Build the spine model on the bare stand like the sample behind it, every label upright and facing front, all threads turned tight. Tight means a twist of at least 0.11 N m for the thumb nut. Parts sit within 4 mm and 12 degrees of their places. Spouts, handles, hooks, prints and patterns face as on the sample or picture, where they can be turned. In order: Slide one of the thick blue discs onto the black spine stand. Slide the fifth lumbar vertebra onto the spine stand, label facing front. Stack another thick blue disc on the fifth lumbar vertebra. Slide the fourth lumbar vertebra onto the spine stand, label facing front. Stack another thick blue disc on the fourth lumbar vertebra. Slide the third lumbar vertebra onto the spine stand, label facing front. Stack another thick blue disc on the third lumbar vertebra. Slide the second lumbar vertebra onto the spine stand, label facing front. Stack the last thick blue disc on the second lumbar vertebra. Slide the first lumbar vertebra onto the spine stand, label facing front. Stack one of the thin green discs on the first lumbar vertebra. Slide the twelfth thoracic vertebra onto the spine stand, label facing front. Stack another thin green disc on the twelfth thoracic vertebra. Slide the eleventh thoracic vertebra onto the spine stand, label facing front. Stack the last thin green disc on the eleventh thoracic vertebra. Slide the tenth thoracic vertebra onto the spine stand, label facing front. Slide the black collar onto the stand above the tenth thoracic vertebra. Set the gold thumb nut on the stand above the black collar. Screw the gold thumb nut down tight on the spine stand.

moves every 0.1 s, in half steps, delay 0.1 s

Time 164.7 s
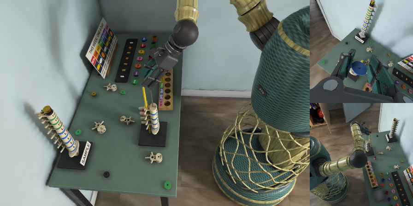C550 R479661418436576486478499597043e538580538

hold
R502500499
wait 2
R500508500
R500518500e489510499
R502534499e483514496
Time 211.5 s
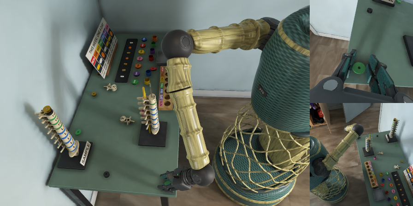C550 R491755350438576517527500596037e510631428

R500442506e502460524
R498424523500498500500e499446545
R497414542500496500500e499432561
R497408555500496500500e503424571
R498408557502496499500e505426574
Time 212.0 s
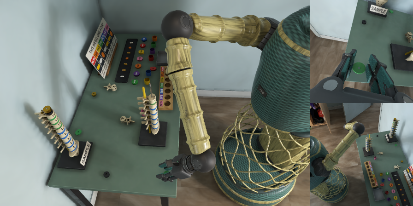C550 R490734358437576515524501597037e510615442

R501408557503496500500e510428576
R502408558e514430578
R504408560500498500500e518434582
R504408560500498500500e520436585
R505410559502498499500e522440584
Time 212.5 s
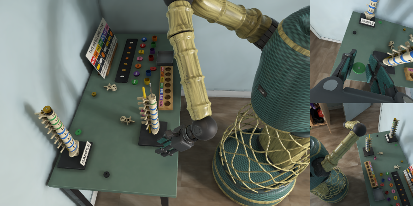C550 R491708374437576513521501598037e514596464

R507410557502498499500e527444584
R507410557501498502500e530448587
R507410560501498502500e531454589
R505408561502498499500e534456592
R504410563502498499500e536460595
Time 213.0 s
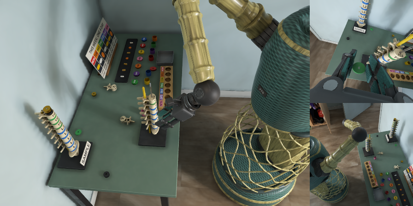C550 R493683391437577511518500598037e523582489

R499412564e538468594
R494414563500498500500e538476597
R482422565e534488595
R469430566502498499500e528498592
R458448559502496499500e519506578
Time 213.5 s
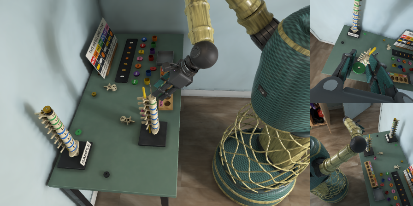C550 R490661409437577509515500599037e532577516

R454464547e511510562
R457478536501498502500e505512543
R467486526e502512530
R480492514
R490496506
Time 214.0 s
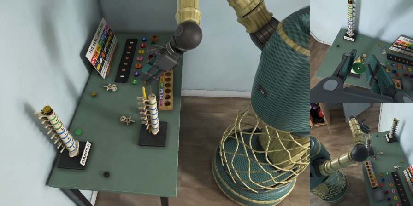C550 R480655418437577508513500599037e533580528

hold
hold
hold
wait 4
R502506499498498501500
R503514500498496501500
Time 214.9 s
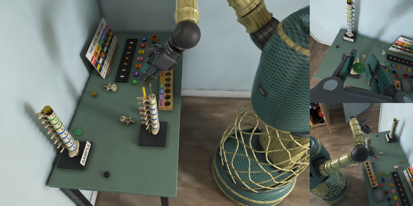C550 R479655418436577508513500599037e533581528

R503520500498496501500
R502524499
R502522499
R502516499
R500510500
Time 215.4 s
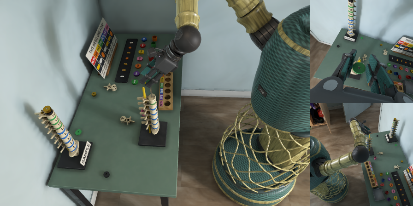C550 R480661418436576506511501599037e532582528

R500506500
hold
hold
R502500499
hold
R500502500
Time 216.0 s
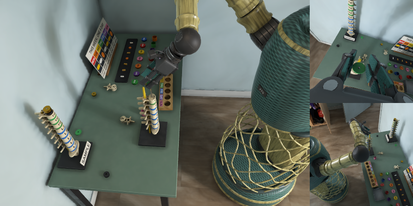C550 R480662418436576506511501599037e532582528

R500508500
R500518500e490510501
R502536499e483516496
R500550500e479518491
R500558500e478518490
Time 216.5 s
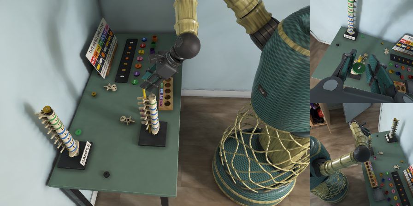C550 R479670418436576506511501599037e528585527

R502558499e477518488
R502548499
R500536500
R502522499
R502510499
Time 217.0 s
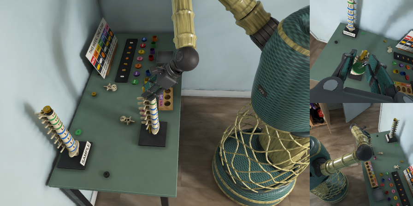C550 R479681418436576506511501599037e524588524

R500504500
R500502500
hold
hold
R500502500500500500515
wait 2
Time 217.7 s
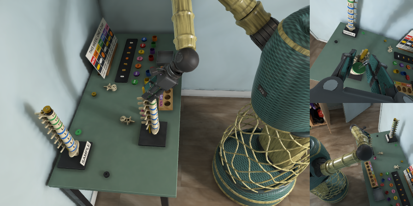C550 R479682418436576506511501599052e524588524

hold
hold
hold
R504498499
R512498498
R526494496
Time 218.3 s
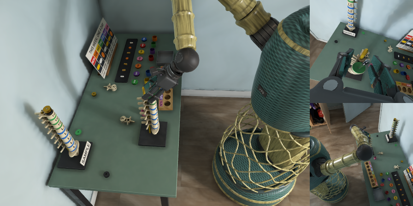C550 R481682418436576506511501599052e524588524

R544490494e509488498
R560484496e513484497
R572482501500504500500e520474493
R567488519500508500500e523476502
R552500545502514499500e521488522
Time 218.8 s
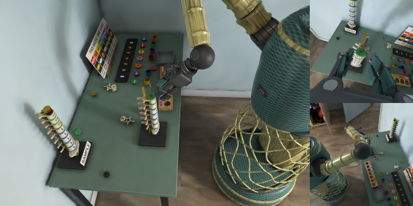C550 R498678421436576509515501599052e528583523

R526514570500516497500e515504545
R498530584500514497500e507522560
R475542585500512500500e500536568
R460548579500508500500e497546568
R449548573502506499500e495548565
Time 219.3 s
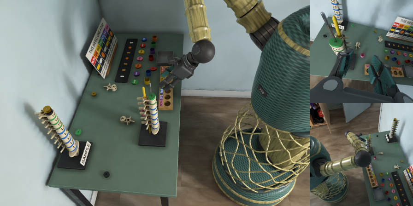C550 R495687440438577515525501597052e530590539

R441548569e495550559
R437548564500504500500e497550558
R433546563e499550554
R431546561e500548550
R430544560501502502500e502546546
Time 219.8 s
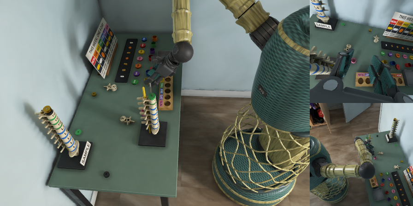C550 R477701459439577517527501596052e529603555

R429542558e501546541
R426542558e501544538
R425542556e502540533
R423542558e502538530
R423542558500502500500e500536524
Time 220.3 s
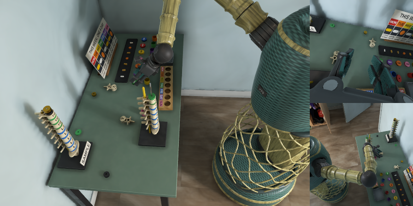C550 R457713475439577518528500596052e530615565

R425540556e498536523
R425540556
R425542556501502502500
R425544556
R426544555
